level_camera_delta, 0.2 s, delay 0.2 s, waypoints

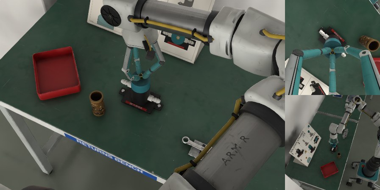R -6 719 557, 0 100 0, -97 0 23, 8, tips 0 -10 199, 9 5 199, -9 5 200. Base. Camera 845, 0 83 56, 100 0 0

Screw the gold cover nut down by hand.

R500499499500572500492t500510496i488493495m515491493 B500500500
